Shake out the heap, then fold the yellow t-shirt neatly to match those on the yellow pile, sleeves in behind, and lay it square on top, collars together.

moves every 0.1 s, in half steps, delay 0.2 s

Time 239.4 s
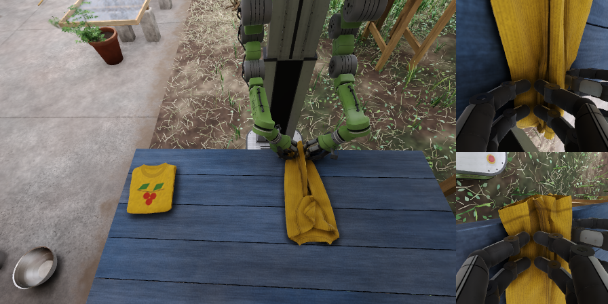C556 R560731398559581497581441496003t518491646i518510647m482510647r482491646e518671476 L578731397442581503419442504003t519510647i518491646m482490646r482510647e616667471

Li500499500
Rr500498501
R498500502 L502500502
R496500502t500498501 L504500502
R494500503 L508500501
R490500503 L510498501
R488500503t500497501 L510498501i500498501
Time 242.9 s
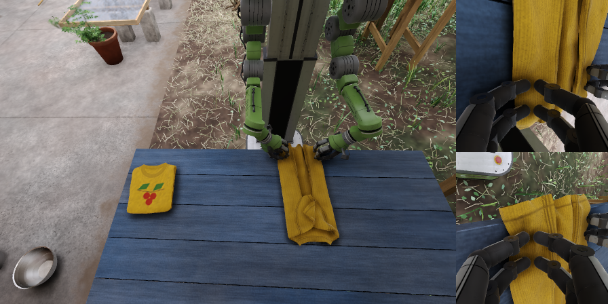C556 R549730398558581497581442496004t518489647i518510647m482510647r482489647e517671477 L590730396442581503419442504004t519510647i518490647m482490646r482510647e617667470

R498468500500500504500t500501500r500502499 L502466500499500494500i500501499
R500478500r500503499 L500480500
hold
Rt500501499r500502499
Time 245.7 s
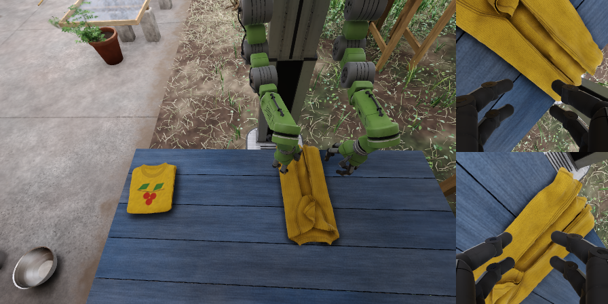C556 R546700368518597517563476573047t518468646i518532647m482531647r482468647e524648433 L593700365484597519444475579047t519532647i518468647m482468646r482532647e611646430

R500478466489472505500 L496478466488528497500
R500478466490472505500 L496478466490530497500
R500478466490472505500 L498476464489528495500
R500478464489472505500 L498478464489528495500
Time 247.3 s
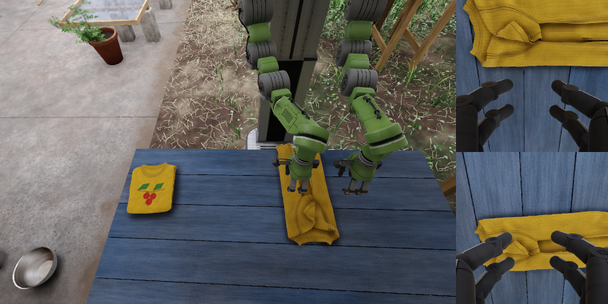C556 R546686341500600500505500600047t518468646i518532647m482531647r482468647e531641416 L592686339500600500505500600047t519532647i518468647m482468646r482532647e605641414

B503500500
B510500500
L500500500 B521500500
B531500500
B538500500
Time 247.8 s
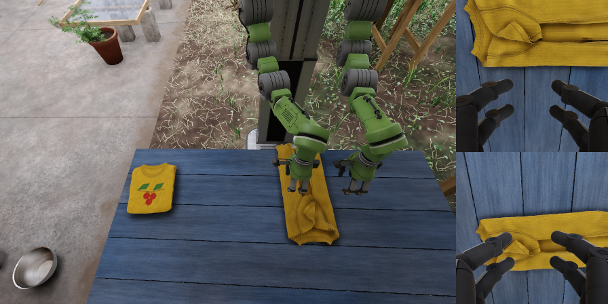C556 R545686340500600500505500600047t518468646i518532647m482531647r482468647e531641411 L592686337500600500505500600047t519532647i518468647m482468646r482532647e604641409

B540500500
B539500501
B534500501
B526500500
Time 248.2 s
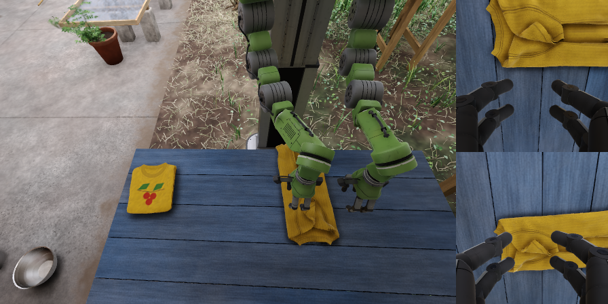C556 R545687321500600501505499600047t518468646i518532647m482531647r482468647e530641394 L591687319500600500505500600047t519532647i518468647m482468646r482532647e604641392

B515500500
R499494512
hold
hold
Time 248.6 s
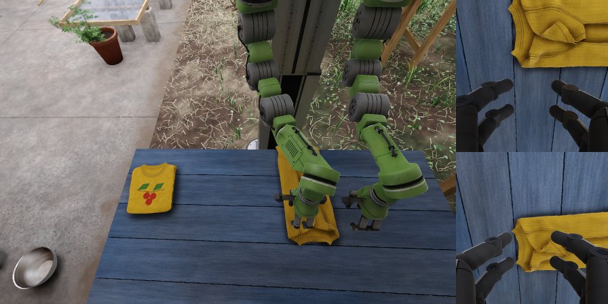C556 R544687312500600500505500600047t518468646i518532647m482531647r482468647e530641387 L591687309500600500505500600047t519532647i518468647m482468646r482532647e604641385

hold
hold
hold
hold
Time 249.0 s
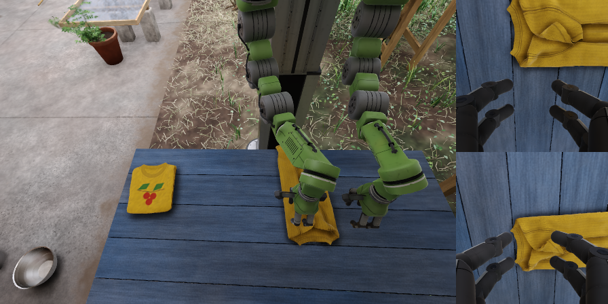C556 R544686313500600500505500600047t518468646i518532647m482531647r482468647e530641387 L591686311500600500505500600047t519532647i518468647m482468646r482532647e603641385

hold
hold
hold
R498500504
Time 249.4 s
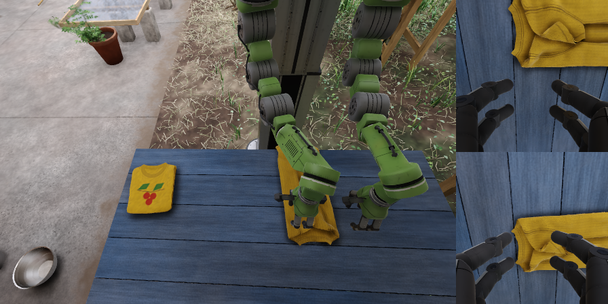C556 R544686312500600500505500600047t518468646i518532647m482531647r482468647e530641387 L591686310500600500505500600047t519532647i518468647m482468646r482532647e604641385

R498508502e500506496 L500508502e499508494
R500522500e500520496 L500522500e500522496
R500534502e502534496 L500534502e500534496
R500542502e500542496 L500544502e500542496
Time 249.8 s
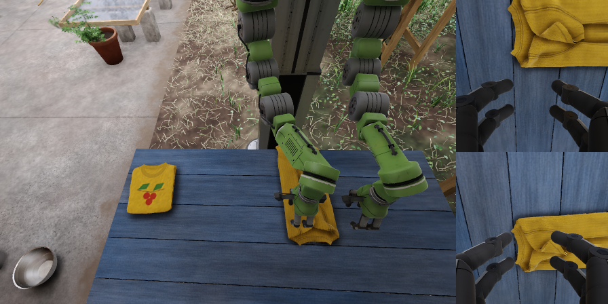C556 R544688313500600500505500600047t518468646i518532647m482531647r482468647e529643387 L591688310500600500505500600047t519532647i518468647m482468646r482532647e604643385

R498550504e500548498 L500552504e500548498
R498550504e500546498 L500550504e500546498
R498542504e500542496 L498542504e500542496
R500540502e500540496 L498540502e500542496
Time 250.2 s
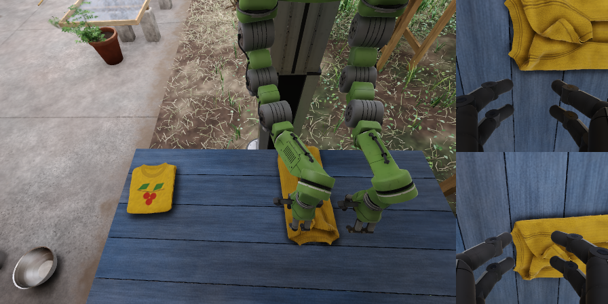C556 R544699313500600500505500600047t518468646i518532647m482531647r482468647e529654387 L591699310500600500505500600047t519532647i518468647m482468646r482532647e604654385

R500544502e500542496 L500542502e500544496
R500544504e500544496 L500542502e500542496
R500540504e500542496 L500540504e500540496
R500538504e500540496 L500540504e500540496
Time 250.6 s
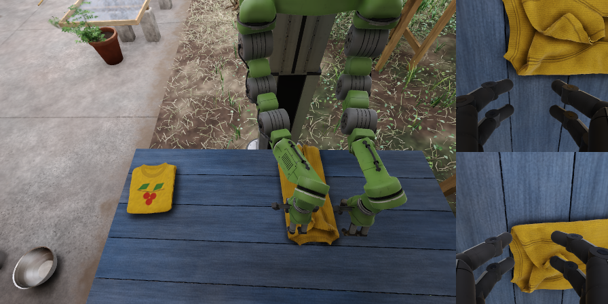C556 R544708313500600500505500600047t518468646i518532647m482531647r482468647e530663387 L591708310500600500505500600047t519532647i518468647m482468646r482532647e604663385

R498536502e500538496 L500538504e500540496
R498534502e500536496 L498534502e500538496
R498526504e500530496 L498524502e499530494
R500512504e500516496 L500510502e500516496
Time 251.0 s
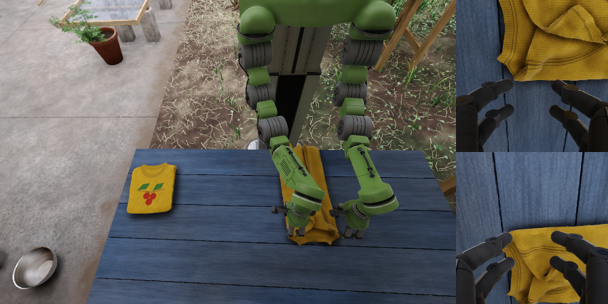C556 R544717313500600500505500600047t518468646i518532647m482531647r482468647e529672387 L591717310500600500505500600047t519532647i518468647m482468646r482532647e604672385

hold
hold
hold
hold
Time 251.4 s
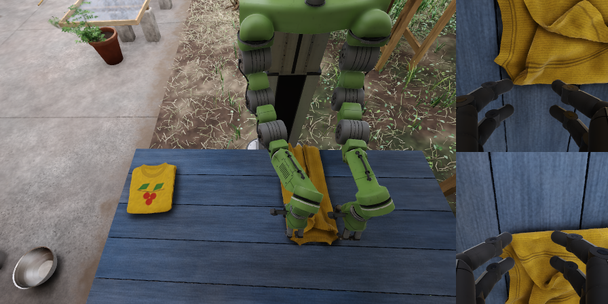C556 R544720313500600500505500600047t518468646i518532647m482531647r482468647e530674387 L591720310500600500505500600047t519532647i518468647m482468646r482532647e604674385

R498502498 L500502500
R497504494502500500500 L500504496502500500500
R495506490504500500500 L499508492504500500500
R493510487504500500500 L501510490504500500500
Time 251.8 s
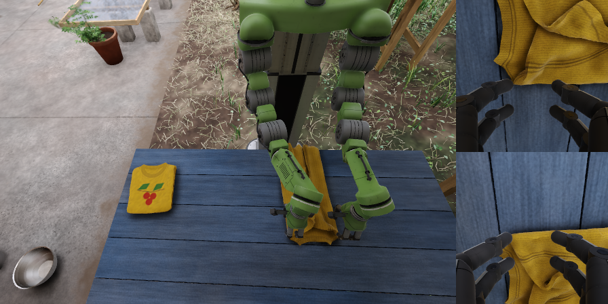C556 R544720312500600500505500600047t518468646i518532647m482531647r482468647e530674386 L591720310500600500505500600047t519532647i518468647m482468646r482532647e603674384

R492512483504500500500 L500512486504500500500
R494512481504500500500 L500514484504500500500
R494512483504500500500 L500512486504500500500
R493510487504500500500 L501510490504500500500
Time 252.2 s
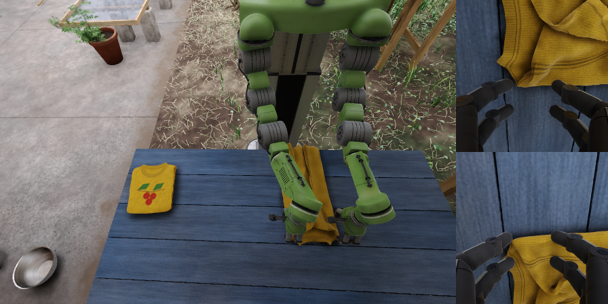C556 R543723308500600504505496600047t518468646i518532647m482531647r482468647e529669381 L591723307500600504505496600047t519532647i518468647m482468646r482532647e603671379

R495506490 L499506492
R497504494 L500504496500500500500
hold
hold
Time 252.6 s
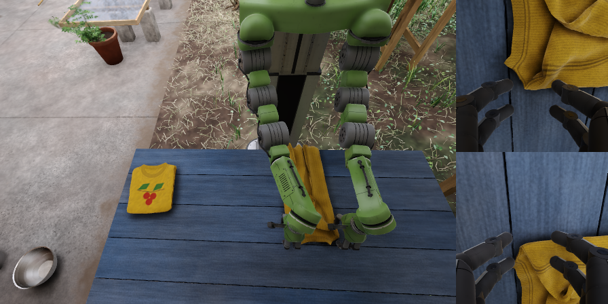C556 R542725305500600507505493600047t518468646i518532647m482531647r482468647e529665377 L591726304501600507505493600047t519532647i518468647m482468646r482532647e603668376

R501498506500500500500
hold
hold
R498502504 L500502502
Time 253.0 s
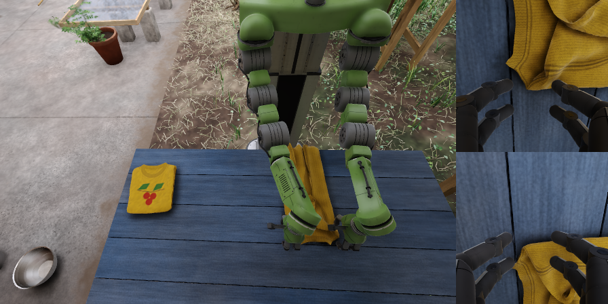C556 R542726305500600507505493600047t518468646i518532647m482531647r482468647e529665377 L591726304501600507505493600047t519532647i518468647m482468646r482532647e603668376

R498504504 L500506502
R498508504 L500508504
R500512504 L500510504
R500516504 L500514504
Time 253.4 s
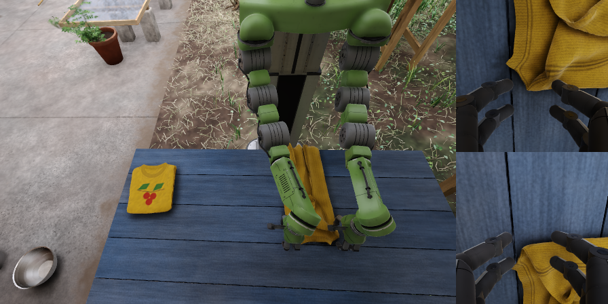C556 R542727304500600507505493600047t518468646i518532647m482531647r482468647e529665377 L591727303501600507505493600047t519532647i518468647m482468646r482532647e603669376

R500518504 L500518504
R498514504 L498516504
R499512506 L498512504
R499510506 L500508504500500500500
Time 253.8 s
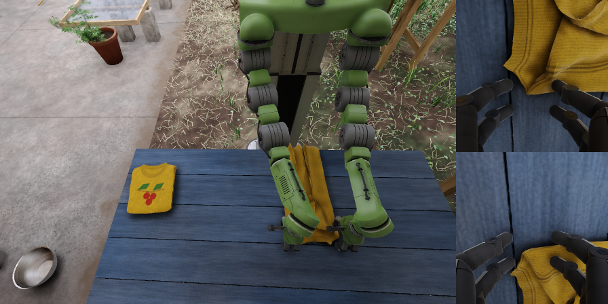C556 R542731304500600507505493600047t518468646i518532647m482531647r482468647e529666376 L591731304501600507505493600047t519532647i518468647m482468646r482532647e603670376

R498506504 L500508504
hold
hold
hold
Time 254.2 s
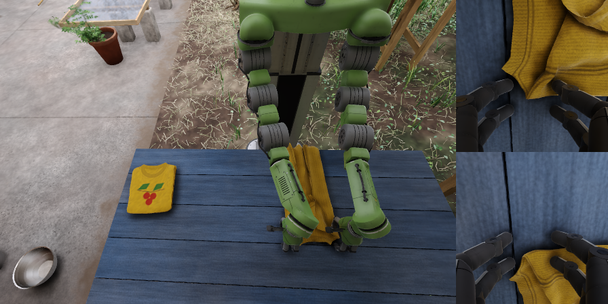C556 R542732304500600507505493600047t518468646i518532647m482532647r482469646e529666376 L591732303500600507505493600047t519532647i518469646m482468646r482532647e603671376

R499504508t500504500i500495500m500495500r500504500 L501502506t500495500i500504501m500504501r500496500
R499502512t500505500 L501502510r500495500
R500502514500500500500i500495500m500495500 L501502512t500495500
R501502512t500505500i500495500m500494500r500504500 L499504512t500495500i500505500m500505500r500495500
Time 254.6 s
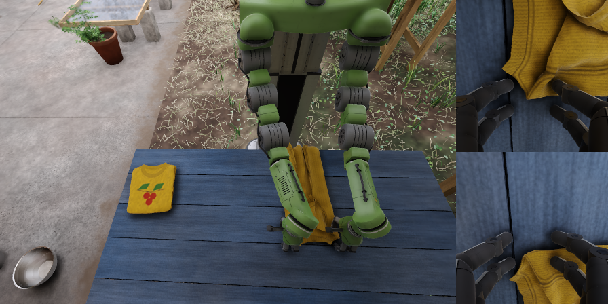C556 R542732304500600507505493600044t518470646i518530647m482531647r482470646e529667377 L591732304500600506505494600044t519530647i518469647m482470647r482531647e603671377

R499502510t500504500i500495500m500495500r500504500 L499504512t500495500i500506500m500506500r500495500
R499502510t500504500i500495500m500495500r500504500 L501504512500500500500t500495500i500506500m500506500r500495500
R499502510t500504500i500495500m500495500r500504500 L501504510t500495500i500506500m500506500r500495500
R501502510t500504500i500495500m500495500r500504500 L501504510t500495500i500506500m500506500r500495500
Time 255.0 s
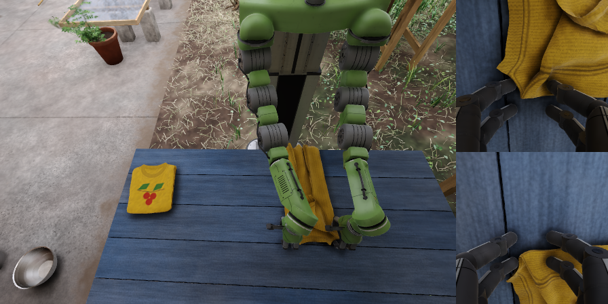C556 R542732306501600507505493600032t518476646i518524647m482525647r482475646e529670379 L591732305500600506505494600033t519524647i518474647m482475647r482525647e603673378

R501502510498500500500t500504500i500495500m500495500r500504500 L499502510t500495500i500506500m500506500r500495500
R499502510t500504500i500495500m500496500r500504500 L499502510t500495500i500506500m500506500r500495500
R499502510t500504500i500495500m500496500r500504500 L501502510t500495500i500506500m500506500r500495500
R499504510t500504500i500495499m500496500r500504500 L501504510t500495500i500506500m500506500r500495500
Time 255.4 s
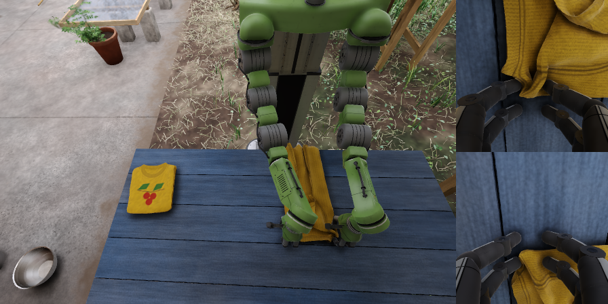C556 R542732307501600506505494600022t518481646i518519647m482520646r482478646e528672380 L591732306500600506505494600022t519519647i518481647m482481647r482519647e603674379

R501502510t500504500i500495500m500496501r500505500 L501502510t500495500i500506500m500506500r500495500
R501502510t500504500i500495500r500505500 L501502510498500500500t500495500i500506500m500506500r500495500
R499502510t500504500i500496500m500496501r500505500 L501504510t500495500i500506500m500506500r500495500
R499504510t500504500i500495500m500495500r500506500 L501504508t500495500i500507499m500506500r500495500
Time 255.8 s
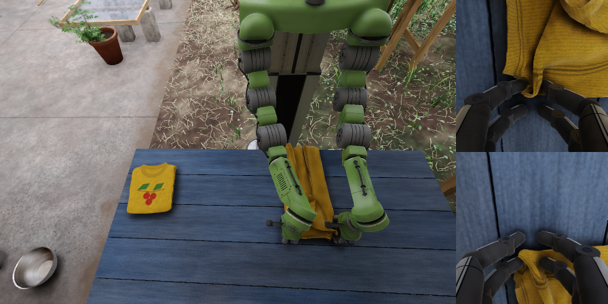C556 R542732309501600506505494600012t518485646i518513647m482516646r482481647e528674382 L591732308500600506505494600011t519513647i518486647m482488647r482514647e603676381

Rt500504500i500495500m500495500r500506499 L501504506t500495500i500507499m500506500r500495500
Rt500504500i500495500m500495500r500507499 Lt499500500i500508499m500506500r500495500
Rt500504500i500495500r500507499 Lm500506499r500495500
Rt500504500i500495500m500499500 Lt500500499i500503498r500494499
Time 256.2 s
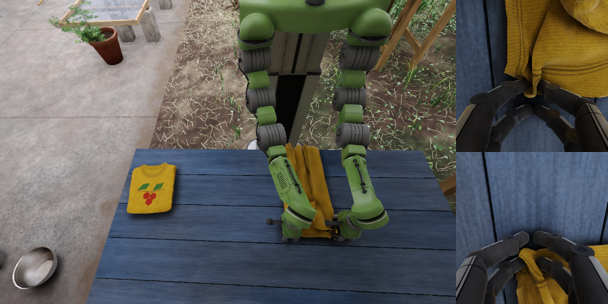C556 R542732310501600505505495600001t518490646i518508647m482512647r482485647e528675382 L591732309500600505505495600004t519510647i518490648m482494647r482509647e604676382

Rt500505500i500494500m500500499r500506499 Lr500493499
Rt500505500m500500499r500507499 Li500504498m500504498r500494498
Rt500506500 Lt500489495i500519492m500518491r500483491
Rt500507499m500501501r500506500 Lt500480490i500532482m500531480r500470481
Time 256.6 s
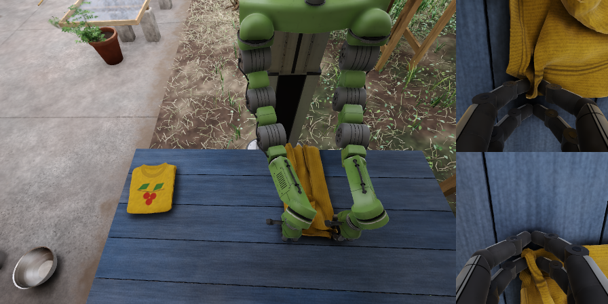C556 R542732310501600506505494600000t518493647i518506648m482512646r482489647e528674382 L591732308500600505505495600004t519511647i518491647m482495648r482507648e604676381

Rr500506500 Lt500473484i500539473m500540470r500462472
Rr500507499 Lm500539471r500463473
Rt500505498m500499500
R499504506500500502500t500516492i500478488m500484493r500518490
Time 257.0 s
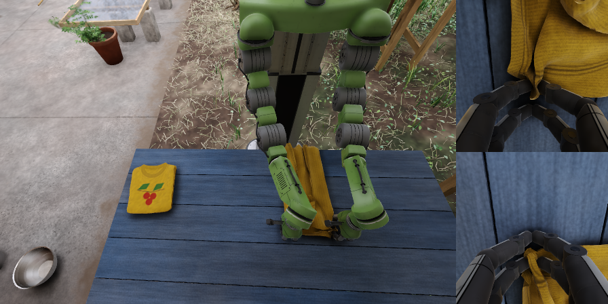C556 R542732309501600505505495600000t518495649i518507649m482514647r482492648e528674382 L591732309500600505505495600001t519510646i518493647m482496647r482505647e604676382

Rt500525485i500465477m500471484r500530480
R499502506t500531480i500457468m500463477r500538472 L501500506
R499498506 L501498506
R499492508498500500500t500529481r500536474 L501492508
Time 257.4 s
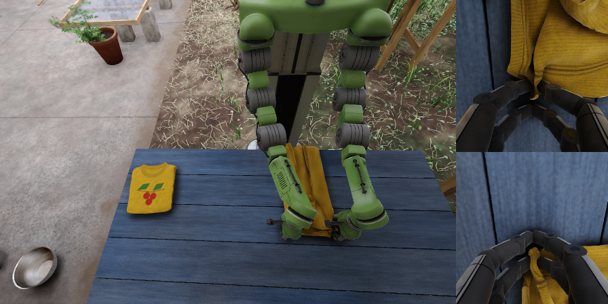C556 R542732310500600505505495600000t518496648i518506649m482512645r482495647e528675383 L591732309500600505505495600001t519510646i518493647m482496647r482505647e604677382

R499484510 L499486510498500498500
R499478512498500500500 L500478514
R500474514 L500474514498500500500
R500476516498500500500 L500476516498500500500
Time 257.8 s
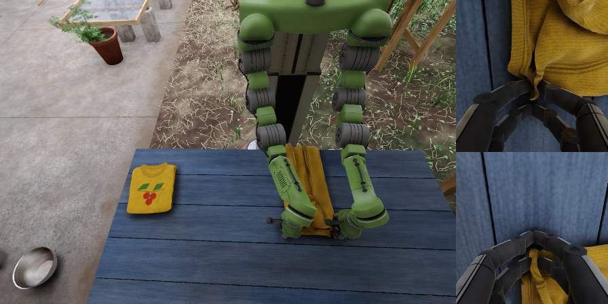C556 R542730311500600504505496600000t518497648i518506649m482512645r482496646e528676384 L592730310500600504505496600001t519510646i518493647m482496647r482505647e604677384

R500482520 L500482520
R501488526498500500500 L501486524
R501488528 L499488528498500500500
R499488528 L499488530
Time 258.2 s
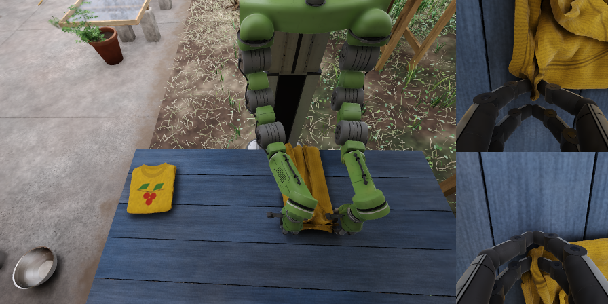C556 R542726314500600503505497600000t518497647i518506649m482512645r482496646e528678388 L592726313500600503505497600001t519510646i518493647m482496647r482505647e604677387

R499488528500500500500 L501488528498500500500
R499488528498500500500 L501488528
R499488528 L499490528500500500500
R501490528 L501490526
